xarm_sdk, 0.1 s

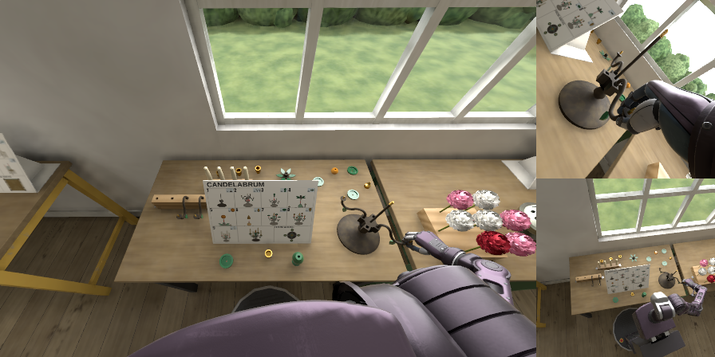R 221 -535 154, 27 2 -96, 92 28 27, 2, tips 12 32 104, 19 47 104, 5 46 105, -9 36 47, -18 35 43. Base. Camera 119 -18 839, 56 -11 -82, -19 -98 0
arm.set_servo_cartesian([220.8, -535.4, 154.1, 164.3, 3.2, 106.2])
arm.set_gripper_position(21)
arm.move_thumb(12.3, 32.0, 104.0)
arm.move_index(19.5, 47.5, 104.2)
arm.move_middle(5.3, 45.6, 105.1)
arm.move_ring(-8.6, 36.3, 47.3)
arm.move_little(-18.4, 35.3, 43.0)
base.move(0.0, 0.0, 0.0)

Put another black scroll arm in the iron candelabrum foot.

arm.set_servo_cartesian([221.2, -535.2, 154.2, 164.2, 3.2, 106.2])
arm.set_gripper_position(70)
arm.move_thumb(12.2, 28.7, 104.0)
arm.move_index(19.6, 50.6, 104.3)
arm.move_middle(5.3, 48.7, 105.3)
arm.move_ring(-8.7, 36.5, 47.2)
arm.move_little(-17.9, 34.9, 42.9)
base.move(0.0, 0.1, 0.0)
